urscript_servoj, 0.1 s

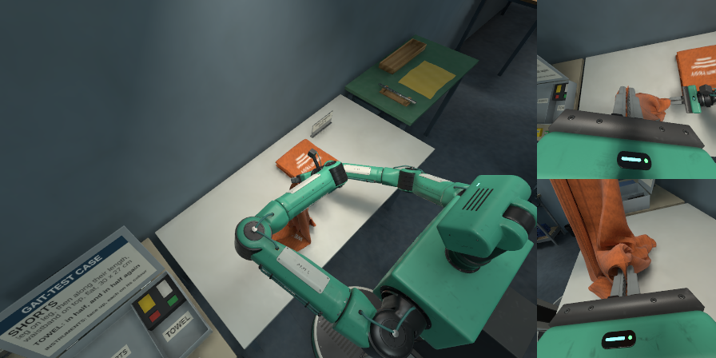R joints 39 28 -54 59 -59 63 -98, 640 -115 962, 0 92 -39, 100 -1 0, 4. L joints 97 14 -98 108 -129 97 77, 611 -1 1286, 69 19 -70, -13 -92 -38, 4. Torso joints 879. Base. Camera 182 487 2240, 44 -36 -82, -68 -73 -4
servoj([0.6773, 0.4934, -0.9353, 1.0304, -1.0256, 1.1001, -1.7073]) # right
rq_move(245) # right
servoj([1.6918, 0.2434, -1.7114, 1.8809, -2.2521, 1.6984, 1.3414]) # left
rq_move(245) # left
set_torso([0.879])
set_base([0.000, 0.000, 0.0000])

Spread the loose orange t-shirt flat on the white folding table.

servoj([0.6716, 0.5487, -0.9564, 1.1247, -1.0570, 1.0659, -1.6426]) # right
rq_move(255) # right
servoj([1.6629, 0.3094, -1.7733, 1.9397, -2.3063, 1.6516, 1.2924]) # left
rq_move(255) # left
set_base([0.000, 0.000, 0.0002])
